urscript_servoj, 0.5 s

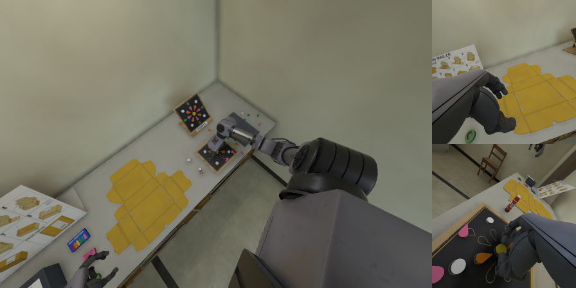R joints -4 29 87 66 -76 -82, 364 -358 799, 0 0 -100, 28 96 0, 9, tips 15 27 109, 22 58 111, 5 44 63, -12 42 56, -28 40 51. L joints -4 31 125 45 -75 16, 440 282 1013, -7 -34 -94, -98 18 1, 50, tips 15 -14 124, 23 -79 125, 5 -79 125, -11 -41 66, -27 -38 59. Torso joints 569. Base. Head -60 65. Camera 190 -53 1660, 21 -37 -90, -87 -50 0
servoj([-0.0649, 0.5119, 1.5245, 1.1578, -1.3317, -1.4249]) # right
rq_move(231) # right
set_thumb([0.015, 0.027, 0.109]) # right
set_index([0.022, 0.058, 0.111]) # right
set_middle([0.005, 0.044, 0.063]) # right
set_ring([-0.012, 0.042, 0.056]) # right
set_little([-0.028, 0.040, 0.051]) # right
servoj([-0.0779, 0.5433, 2.1742, 0.7934, -1.3115, 0.2852]) # left
rq_move(121) # left
set_thumb([0.015, -0.014, 0.124]) # left
set_index([0.023, -0.079, 0.125]) # left
set_middle([0.005, -0.079, 0.125]) # left
set_ring([-0.011, -0.041, 0.066]) # left
set_little([-0.027, -0.038, 0.059]) # left
set_torso([0.569])
set_base([0.000, 0.000, 0.0000])
set_head([-1.0504, 1.1297])

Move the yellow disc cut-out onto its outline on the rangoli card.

servoj([-0.0553, 0.4993, 1.4956, 1.1487, -1.3265, -1.4453]) # right
rq_move(227) # right
set_thumb([0.015, 0.026, 0.109]) # right
set_index([0.022, 0.060, 0.110]) # right
set_ring([-0.012, 0.043, 0.056]) # right
set_little([-0.027, 0.040, 0.051]) # right
servoj([-0.0779, 0.5446, 2.1746, 0.7945, -1.3112, 0.2860]) # left
set_index([0.023, -0.078, 0.125]) # left
set_middle([0.005, -0.080, 0.125]) # left
set_ring([-0.012, -0.040, 0.065]) # left
